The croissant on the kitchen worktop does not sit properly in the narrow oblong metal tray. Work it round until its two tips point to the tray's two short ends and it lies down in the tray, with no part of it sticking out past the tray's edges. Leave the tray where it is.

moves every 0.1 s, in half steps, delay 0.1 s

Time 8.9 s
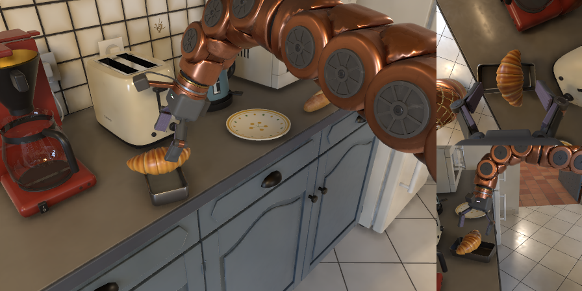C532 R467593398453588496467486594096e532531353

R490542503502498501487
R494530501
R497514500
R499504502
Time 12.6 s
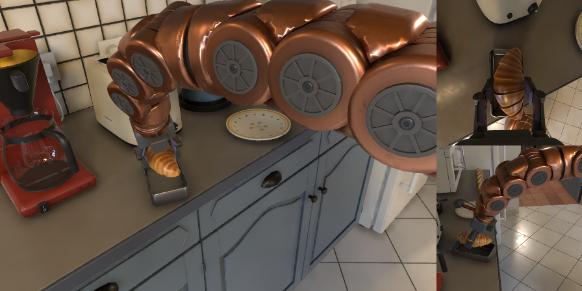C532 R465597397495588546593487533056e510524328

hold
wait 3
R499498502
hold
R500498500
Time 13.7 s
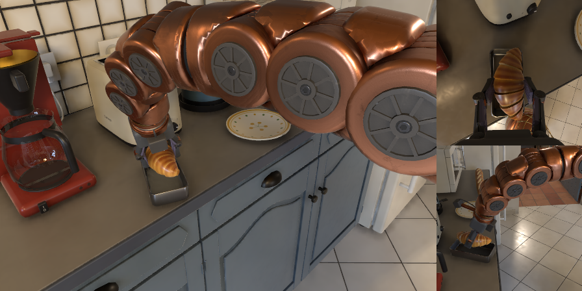C532 R465597397496588547594487533056e509524328

R500510500
R501512498
R501512498
R502508501
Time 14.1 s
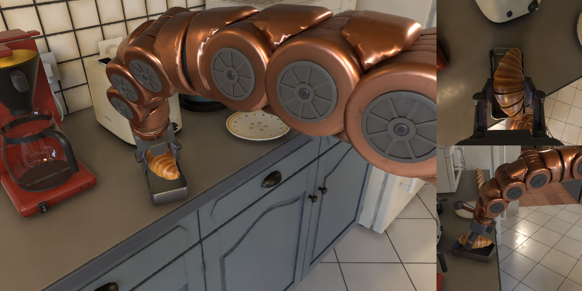C532 R465599397495588547594487533056e509526329

R500504500
hold
R501500498
hold
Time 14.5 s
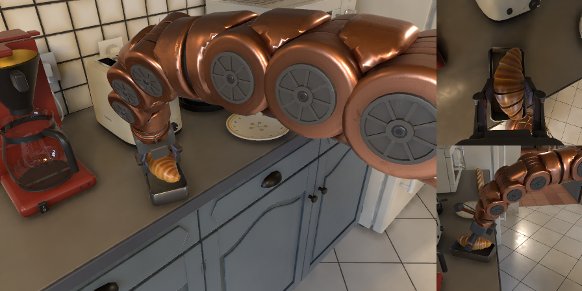C532 R465600397495588547594487533056e509526329

hold
R500500500500500500518
hold
hold
hold
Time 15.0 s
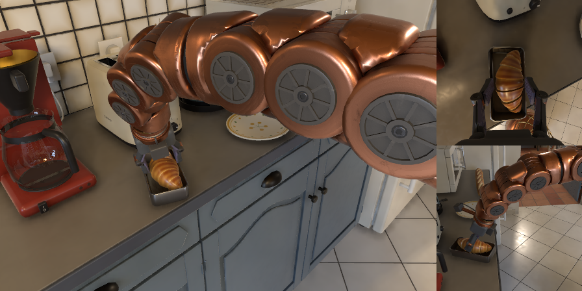C532 R465600397496588547594487533069e509526329

hold
hold
R501498498500500500522
R501490496
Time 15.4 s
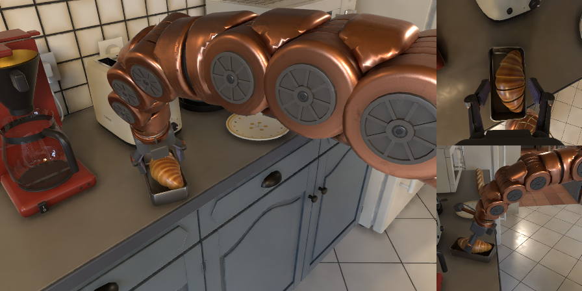C532 R465600397496588547594487533074e509526329

R503476492
R509456481
R518438471
R529428460
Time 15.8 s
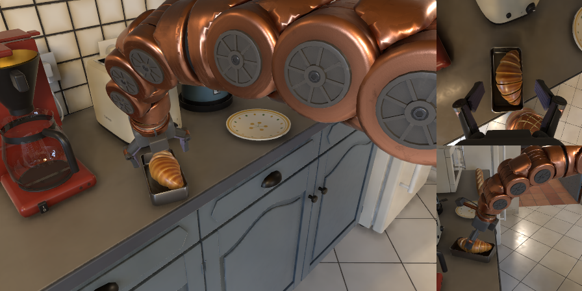C532 R467592393495588547593487533096e511518325

R538422454
R542434452
R537444460
R527464473
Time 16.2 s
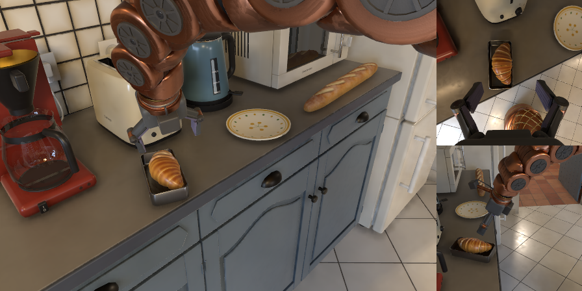C532 R475578384494588548593488533096e519501316

R517482483
hold
hold
R502500501
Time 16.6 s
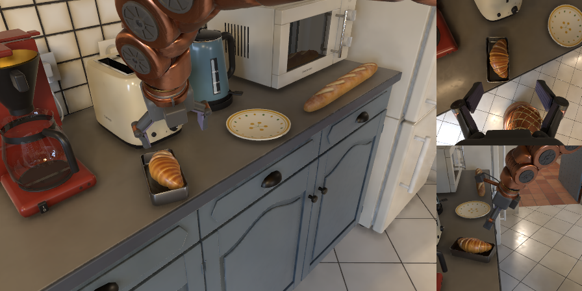C532 R477575382495588547593487533096e520498314

hold
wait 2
R497506508500500500474
R495514516
R491526526
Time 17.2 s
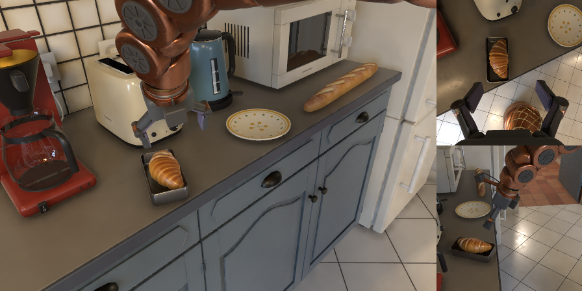C532 R476576383496588547594487533094e519500316

R489532532
R486536537
R485534538
R487536538
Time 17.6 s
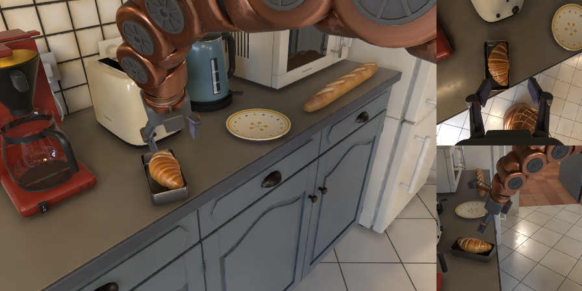C532 R474583390496589546594487533070e516508323

R487538538
R487534538
R488536533e484546523
R490528527
